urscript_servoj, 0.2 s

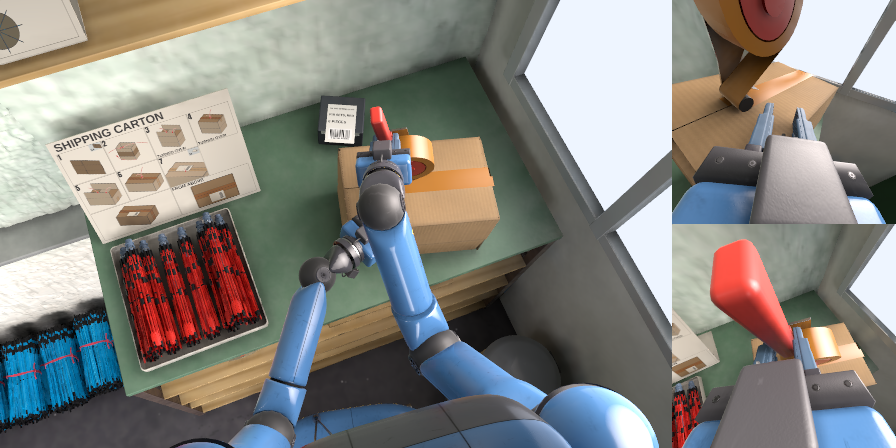R joints -22 27 116 -30 -92 10, 644 -107 425, 81 -22 -55, -14 -97 18, 26. L joints -24 7 90 66 -37 -66, 565 -131 244, 53 -83 -14, -84 -54 0, 30. Torso joints 741. Base. Camera 104 64 1416, 37 -5 -93, -14 -99 0
servoj([-0.3844, 0.4641, 2.0210, -0.5292, -1.6000, 0.1664]) # right
rq_move(184) # right
servoj([-0.4110, 0.1290, 1.5724, 1.1435, -0.6525, -1.1459]) # left
rq_move(174) # left
set_torso([0.741])
set_base([0.000, 0.000, 0.0000])

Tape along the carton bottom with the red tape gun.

servoj([-0.4331, 0.4866, 1.9512, -0.5632, -1.5908, 0.1959]) # right
rq_move(255) # right
servoj([-0.4092, 0.1346, 1.5532, 1.1196, -0.6637, -1.1306]) # left
set_torso([0.740])
set_base([0.000, 0.000, 0.0006])
